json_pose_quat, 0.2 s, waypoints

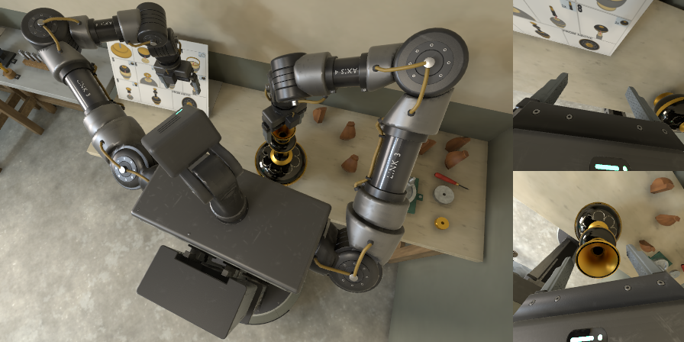R 352 10 329, 0 0 -100, 86 -52 0, 97. L 417 414 232, 0 0 -100, 17 -99 0, 106. Base. Camera -46 -128 1098, 30 19 -93, 41 -91 -5
{"right": {"position": [0.352, 0.010, 0.329], "rotation": [0.000, -0.871, -0.491, -0.001], "gripper": 0.097}, "left": {"position": [0.417, 0.414, 0.232], "rotation": [0.000, -0.996, -0.084, -0.002], "gripper": 0.106}, "base": [0.000, 0.000, 0.000]}

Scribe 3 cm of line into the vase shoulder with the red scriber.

{"right": {"position": [0.354, 0.003, 0.354], "rotation": [-0.001, -0.870, -0.493, 0.001]}, "left": {"position": [0.417, 0.414, 0.233]}}
